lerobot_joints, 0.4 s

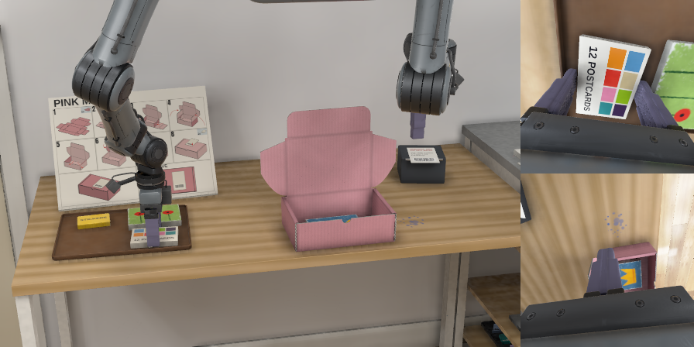R joints -17 -9 17 113 -34 -95 -83, 317 -275 962, 0 0 -100, -99 -15 0, 0. L joints -19 27 -9 77 -34 -48 -42, 231 360 763, 0 0 -100, 100 4 0, 81. Torso joints 661. Base. Camera -1466 135 1585, 93 -2 -37, -3 -100 -2
{"right_j1.pos": -16.7, "right_j2.pos": -8.7, "right_j3.pos": 17.1, "right_j4.pos": 112.8, "right_j5.pos": -34.1, "right_j6.pos": -95.3, "right_j7.pos": -83.5, "right_grip.pos": 0, "left_j1.pos": -18.5, "left_j2.pos": 27.2, "left_j3.pos": -9.5, "left_j4.pos": 77.2, "left_j5.pos": -33.7, "left_j6.pos": -47.9, "left_j7.pos": -42.4, "left_grip.pos": 86, "t1.pos": 661.5, "forward.pos": 0.0, "left.pos": 0.0, "turn_left.pos": 0.0}

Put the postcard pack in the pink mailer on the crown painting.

{"right_j1.pos": -16.7, "right_j2.pos": -8.7, "right_j3.pos": 17.1, "right_j4.pos": 112.8, "right_j5.pos": -34.1, "right_j6.pos": -95.3, "right_j7.pos": -83.4, "right_grip.pos": 0, "left_j1.pos": -18.9, "left_j2.pos": 27.3, "left_j3.pos": -9.0, "left_j4.pos": 78.1, "left_j5.pos": -34.3, "left_j6.pos": -48.3, "left_j7.pos": -42.0, "left_grip.pos": 80, "t1.pos": 661.5, "forward.pos": 0.0, "left.pos": 0.2, "turn_left.pos": 0.0}
